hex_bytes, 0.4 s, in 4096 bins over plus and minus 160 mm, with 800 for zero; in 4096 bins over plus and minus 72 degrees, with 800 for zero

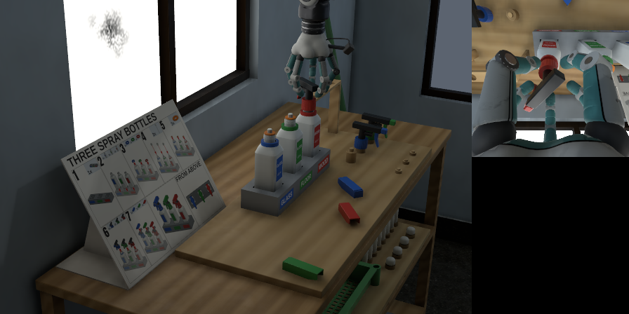R 199 628 1910, 0 100 0, -99 0 -15, 58, tips 0 -37 146, 35 -12 146, 22 30 146, -22 30 146, -35 -12 146. Base. Camera 882, 0 40 92, 100 -1 0

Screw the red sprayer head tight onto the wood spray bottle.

7B6819969800800800B9580086D80179A8247FF7BD7B27FF83F7A6801853821802800800800
